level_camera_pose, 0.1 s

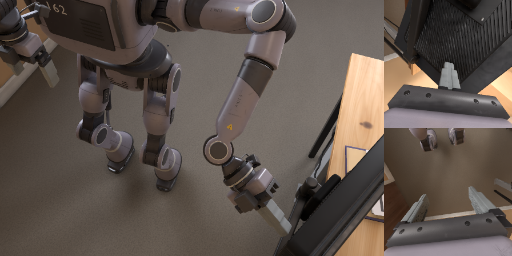R -387 619 580, 0 100 0, 93 0 -37, 94. L 186 694 224, 64 41 -65, 56 -83 3, 0. Camera 1715, 0 83 56, 100 0 0
R403655395500600500593500463094 L546674306564541435556417503000

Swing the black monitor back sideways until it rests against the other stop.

L547674306
